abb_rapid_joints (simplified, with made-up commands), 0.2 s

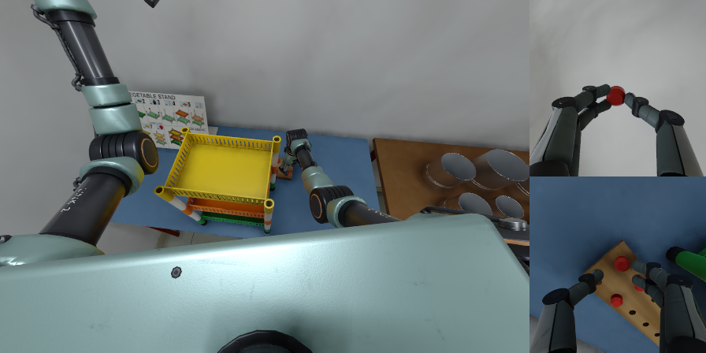R joints 27 -6 51 -6 -79 -122, 548 -179 78, 0 0 -100, -58 81 0, 40, tips 0 -29 146, 12 28 147, -12 28 147. L joints 60 6 87 63 -80 -70, 690 81 751, 54 -83 -15, 50 46 -74, 16, tips 0 17 144, 12 -18 146, -12 -16 145. Torso joints 865. Base. Camera 118 -7 866, 45 -5 -89, -11 -99 0
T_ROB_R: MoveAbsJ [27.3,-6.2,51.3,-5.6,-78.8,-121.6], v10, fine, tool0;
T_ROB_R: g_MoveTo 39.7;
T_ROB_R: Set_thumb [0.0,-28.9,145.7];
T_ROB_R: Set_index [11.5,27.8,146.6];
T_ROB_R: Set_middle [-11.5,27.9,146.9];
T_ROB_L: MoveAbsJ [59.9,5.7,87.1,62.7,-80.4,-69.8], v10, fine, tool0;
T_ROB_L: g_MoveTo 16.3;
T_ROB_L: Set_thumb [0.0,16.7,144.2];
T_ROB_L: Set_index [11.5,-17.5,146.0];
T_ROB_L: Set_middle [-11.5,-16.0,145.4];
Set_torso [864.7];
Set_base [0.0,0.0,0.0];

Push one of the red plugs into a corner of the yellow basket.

T_ROB_R: MoveAbsJ [28.8,-6.6,44.9,-6.0,-73.9,-120.6], v150, fine, tool0;
T_ROB_R: g_MoveTo 39.6;
T_ROB_R: Set_thumb [0.0,-29.0,145.7];
T_ROB_R: Set_index [11.5,27.9,146.5];
T_ROB_R: Set_middle [-11.5,28.0,146.8];
T_ROB_L: g_MoveTo 1.9;
T_ROB_L: Set_thumb [0.0,-9.7,130.9];
T_ROB_L: Set_index [11.5,7.9,134.9];
T_ROB_L: Set_middle [-11.5,7.6,134.5];
